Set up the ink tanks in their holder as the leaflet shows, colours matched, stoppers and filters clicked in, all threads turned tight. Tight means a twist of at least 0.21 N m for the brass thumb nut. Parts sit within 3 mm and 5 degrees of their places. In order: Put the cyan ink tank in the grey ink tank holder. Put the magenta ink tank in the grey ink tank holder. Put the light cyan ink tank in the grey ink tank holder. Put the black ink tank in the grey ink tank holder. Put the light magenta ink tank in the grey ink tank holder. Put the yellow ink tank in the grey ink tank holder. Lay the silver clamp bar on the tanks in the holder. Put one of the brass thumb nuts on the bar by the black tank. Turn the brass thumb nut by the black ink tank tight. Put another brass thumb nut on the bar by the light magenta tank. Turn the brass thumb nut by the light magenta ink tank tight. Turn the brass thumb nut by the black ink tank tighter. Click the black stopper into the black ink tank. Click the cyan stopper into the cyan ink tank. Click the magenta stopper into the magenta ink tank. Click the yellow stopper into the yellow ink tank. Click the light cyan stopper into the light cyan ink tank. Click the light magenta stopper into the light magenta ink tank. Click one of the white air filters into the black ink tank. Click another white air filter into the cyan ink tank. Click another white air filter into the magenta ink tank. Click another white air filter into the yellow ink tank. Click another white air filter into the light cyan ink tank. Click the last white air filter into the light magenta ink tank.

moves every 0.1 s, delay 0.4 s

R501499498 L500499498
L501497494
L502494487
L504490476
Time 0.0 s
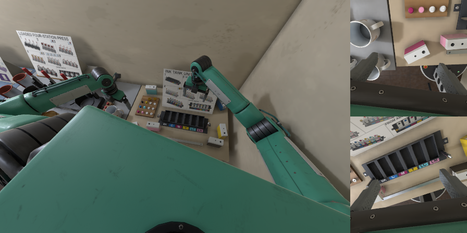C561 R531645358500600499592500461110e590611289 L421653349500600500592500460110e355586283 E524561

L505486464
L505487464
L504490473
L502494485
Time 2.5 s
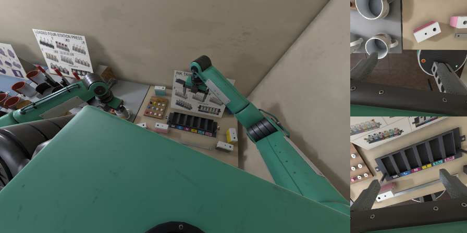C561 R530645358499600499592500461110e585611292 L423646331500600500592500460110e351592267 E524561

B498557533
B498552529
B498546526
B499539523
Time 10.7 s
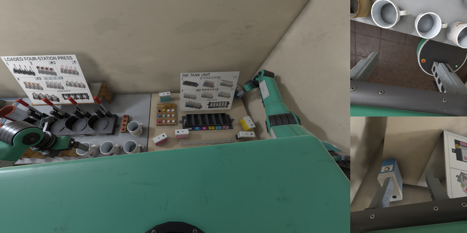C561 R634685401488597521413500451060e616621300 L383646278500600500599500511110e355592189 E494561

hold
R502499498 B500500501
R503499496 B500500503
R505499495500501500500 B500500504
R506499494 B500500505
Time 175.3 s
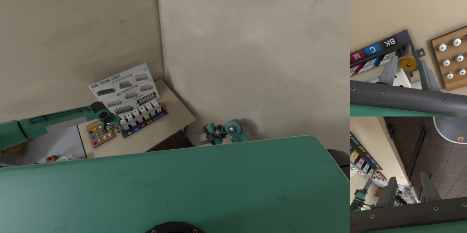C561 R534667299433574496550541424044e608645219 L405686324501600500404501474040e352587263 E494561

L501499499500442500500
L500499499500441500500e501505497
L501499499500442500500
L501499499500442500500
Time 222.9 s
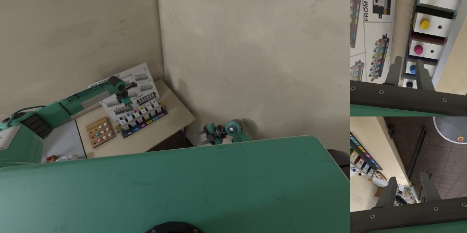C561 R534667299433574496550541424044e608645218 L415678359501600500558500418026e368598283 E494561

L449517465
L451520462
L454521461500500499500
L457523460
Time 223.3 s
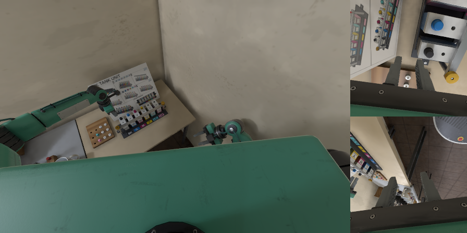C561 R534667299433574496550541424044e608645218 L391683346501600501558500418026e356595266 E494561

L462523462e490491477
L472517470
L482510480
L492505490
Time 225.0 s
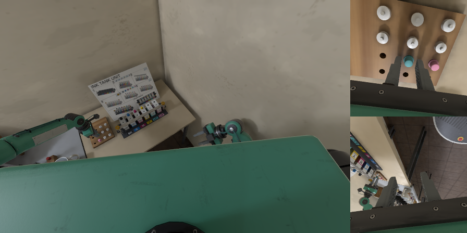C561 R534667299433574496550541424044e608645219 L361705320501600500558499418026e349593248 E494561

hold
L500499499
hold
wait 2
L501499500500500500474
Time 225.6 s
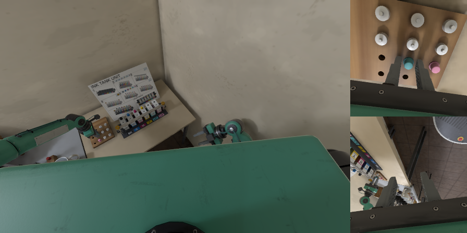C561 R534667299433574496550541424044e608645219 L361706320501600500558499418026e350593249 E494561

hold
L501498499
hold
L501493499
L501483500
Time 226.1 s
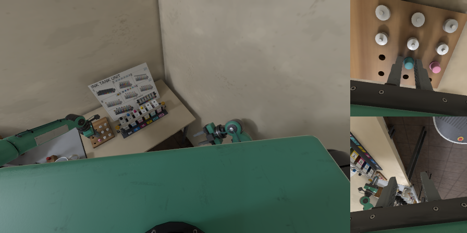C561 R534667299433574496550541424044e608645219 L361706320501600500558499418015e350593249 E494561

L505470505
L514458512
L526459522
L538470535
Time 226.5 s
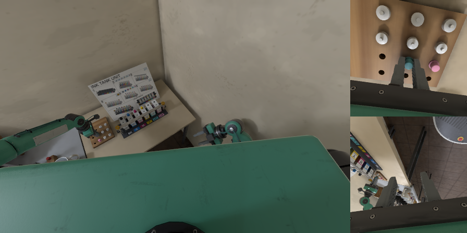C561 R534667299433574496550541424044e608645219 L361703320501600500558499418014e349591248 E494561

L546481542
R501500500 L549485542500500501500e518512539
L551486539e521511541
L553488536e524513540
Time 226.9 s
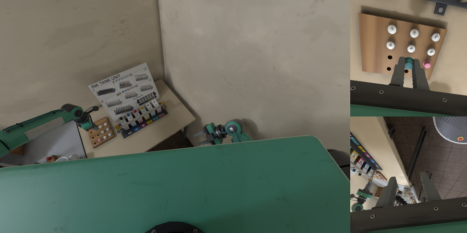C561 R534667300433574496550541424044e608645219 L371687330501600500558499418014e349589252 E494561

L556489535501500500500e528515541
L556490533e530512540
L558492531e533510540
L559494529
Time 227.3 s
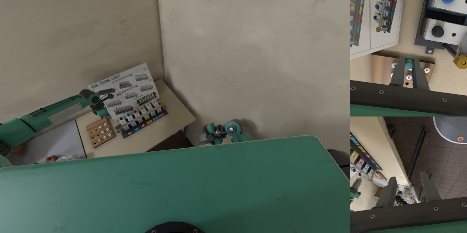C561 R534667299433574496550541424044e608645218 L393682348501600500558499418014e358595269 E494561

L560495526
L561495524
L558497521
L553500518
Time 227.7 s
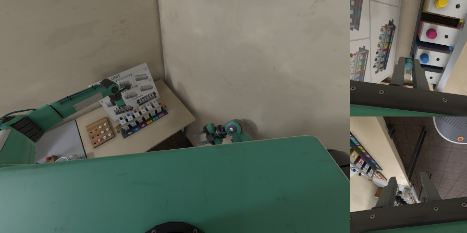C561 R534667299433574496550541424044e608645218 L418679362501600500558499418014e372600286 E494561

L542505513501500500500e534504521
L523512506
L508513502
L501507499
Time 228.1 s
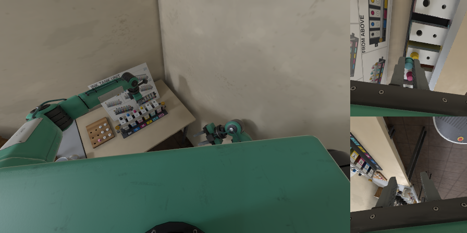C561 R534667299433574496550541424044e607645218 L443679372501600500558499418014e389604300 E494561

L500500499
hold
hold
L500500499
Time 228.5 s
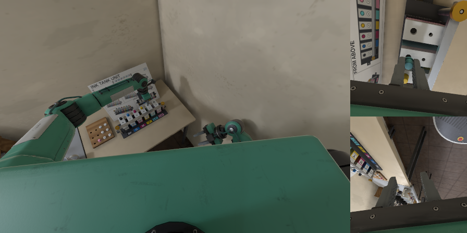C561 R534667299433574496550541424044e607645218 L449683374501600500558500418014e395605302 E494561

L499503499
L499504498
L499504498
L499505498
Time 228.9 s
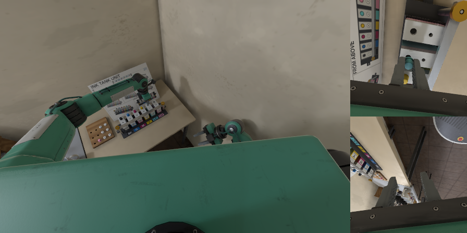C561 R534667299433574496550541424044e607645218 L449684374501600500558500418014e395605302 E494561

L500505499
L500505499
L500504499
L500505498
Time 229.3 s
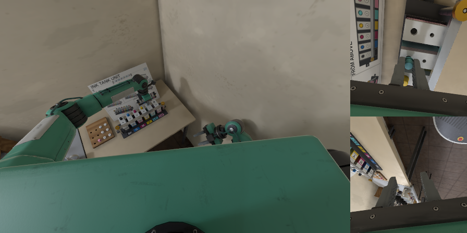C561 R534667299433574496550541424044e607645218 L449686374501600500558500418014e396606302 E494561

L500505499
L500505499
L500507499
L500509499
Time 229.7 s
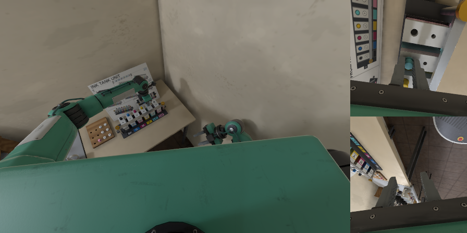C561 R534667299433574496550541424044e607645218 L449688374501600500558500418014e397607302 E494561

L500512499
L500514499
L500500500
hold
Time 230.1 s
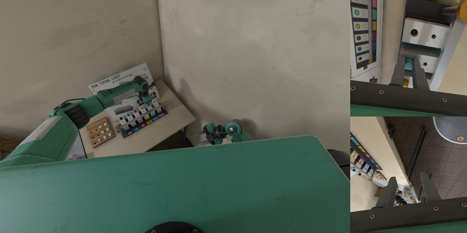C561 R534667300433574496550541424044e607645219 L449689375500600501558500418014e397608303 E494561

hold
L500500499
hold
hold
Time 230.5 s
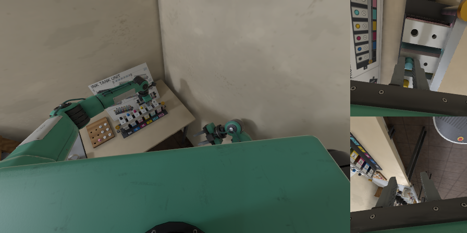C561 R534667299433574496550541424044e607645219 L449689374501600500558499418014e397608302 E494561

L500499499
L500497499
hold
hold
L500497499500500500512
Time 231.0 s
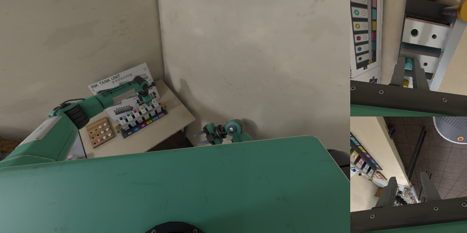C561 R534667299433574496550541424044e607645218 L449689374501600500558500418014e397608302 E494561

hold
hold
hold
L500500499
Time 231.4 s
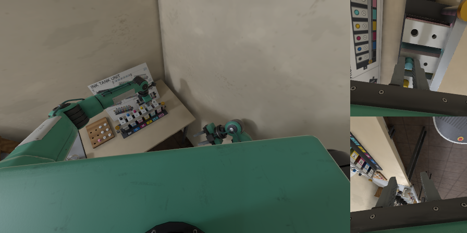C561 R534667299433574496550541424044e608645218 L449688374501600500558500418023e397608302 E494561

hold
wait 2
L500498499
L499489499
L497479498
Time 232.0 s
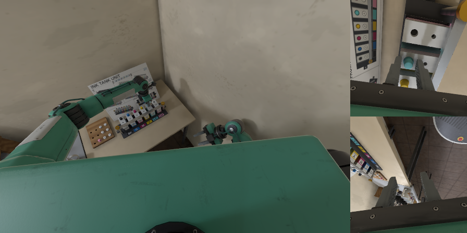C561 R534667299433574496550541424044e607645218 L449688374501600500558500418026e397608302 E494561

L488473493
L476475487
L460484480
L447495473e458491472
L442502468e456491466
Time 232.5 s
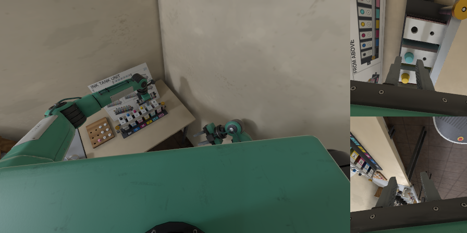C561 R534667299433574496550541424044e607645218 L447681373501600500558500418026e392605301 E494561

L444505466e460492463
L446506464e463491461
L447507463
L449510460
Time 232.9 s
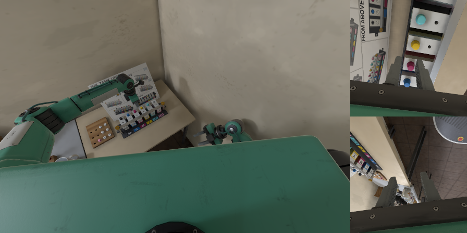C561 R534667299433574496550541424044e608645218 L426677362501600501558500418026e375601289 E494561

L450511459
L451512457
L454513455499500499500
L456515453
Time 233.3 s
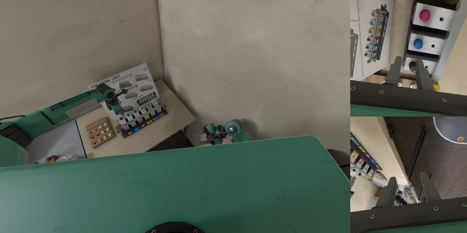C561 R534667299433574496550541424044e608645218 L403681346501600501558500418026e359596270 E494561

L457517453
L462518455
L469518460
L480519473
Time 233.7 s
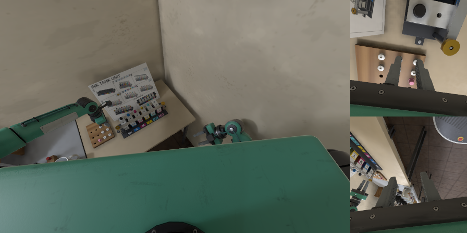C561 R534667299433574496550541424044e608645218 L382687326501600500558499418026e349590251 E494561

L491519487e500501499
L498512495
hold
hold
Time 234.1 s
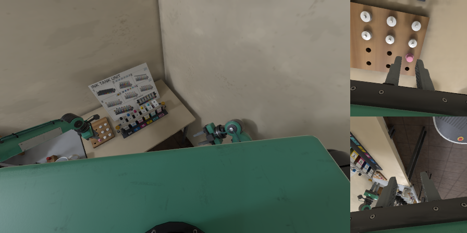C561 R534667300433574496550541424044e608645219 L369695310501600500558499418026e346586240 E494561

hold
hold
L501504500
L502510500
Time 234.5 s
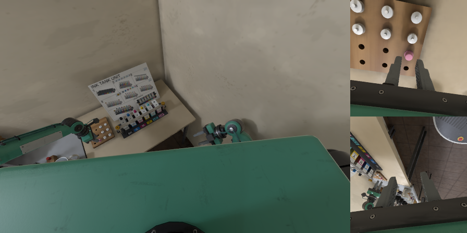C561 R534667299433574496550541424044e608645219 L368699309501600500558499418026e346586240 E494561

L502512500
L501511500
L501509499
L501507499
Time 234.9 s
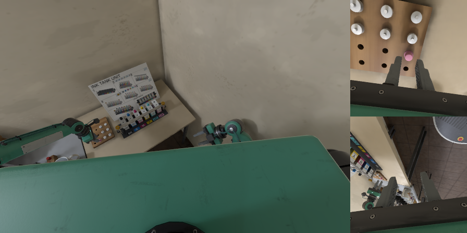C561 R534667299433574496550541424044e608645219 L368701309501600500558499418026e346587241 E494561

L502504499
hold
hold
hold
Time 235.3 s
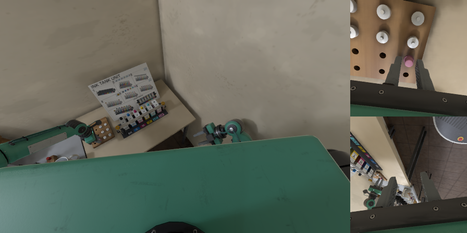C561 R534667299433574496550541424044e608645219 L368705309501600500558499418026e347590243 E494561

L500499500500500500474
hold
hold
hold
L501493499
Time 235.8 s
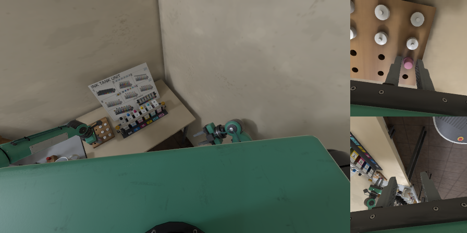C561 R534667299433574496550541424044e608645219 L368706309501600500558499418024e348590243 E494561

L501484499
L503470501
L508455504
L517449512
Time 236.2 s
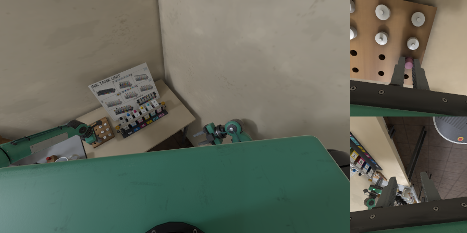C561 R534667299433574496550541424044e608645219 L368706309501600500558499418014e347590243 E494561

L528452520
L537463528500500501500
L544477534
L548488536e515519539
